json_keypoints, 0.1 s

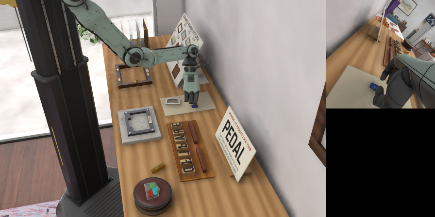R 362 431 873, 0 0 -100, 61 -79 0, 8, tips 22 37 129, 23 76 130, 8 52 89, -14 48 79. Base. Camera 1246 -785 1979, -54 59 -60, 76 65 -4
{"arm": {"points": [361.3, 431.0, 992.8, 353.1, 442.0, 872.8, 370.3, 419.6, 872.9], "thumb": [22.3, 36.8, 128.8], "index": [23.5, 76.2, 130.3], "middle": [7.9, 52.1, 89.1], "ring": [-13.6, 48.1, 79.5]}, "base": [0.0, 0.0, 0.000]}

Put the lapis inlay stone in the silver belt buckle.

{"arm": {"points": [361.4, 431.3, 987.1, 353.2, 442.4, 867.0, 370.5, 419.8, 867.1], "thumb": [22.3, 36.9, 128.8], "index": [23.2, 76.0, 130.1], "middle": [7.9, 52.1, 88.7]}, "base": [0.2, 0.0, 0.000]}
